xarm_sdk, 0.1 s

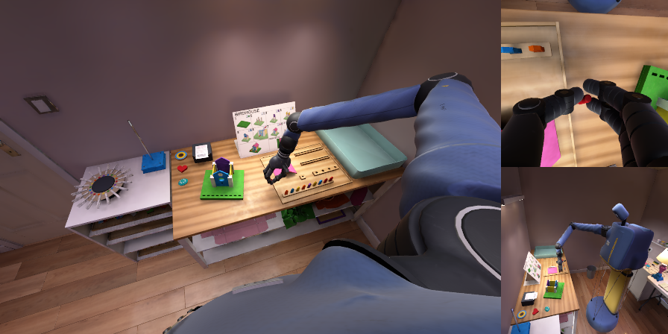R 631 -368 89, -5 25 -97, 19 95 24, 1, tips 0 -13 176, 15 7 177, -15 14 178. Base. Head -22 50. Camera 127 -38 911, 59 -24 -77, -37 -93 0
arm.set_servo_cartesian([631.0, -368.2, 88.9, 166.1, -5.3, 169.8])
arm.set_gripper_position(3)
arm.move_thumb(0.0, -12.8, 176.1)
arm.move_index(15.2, 6.9, 176.5)
arm.move_middle(-15.2, 13.8, 177.8)
base.move(0.0, 0.0, 0.0)
head.move(-21.9, 50.0)

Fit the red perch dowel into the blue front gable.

arm.set_servo_cartesian([634.3, -302.3, 87.4, 169.8, 6.7, 171.3])
arm.set_gripper_position(2)
arm.move_thumb(0.0, -9.6, 174.9)
arm.move_index(15.2, 7.6, 176.5)
arm.move_middle(-15.2, 9.0, 176.1)
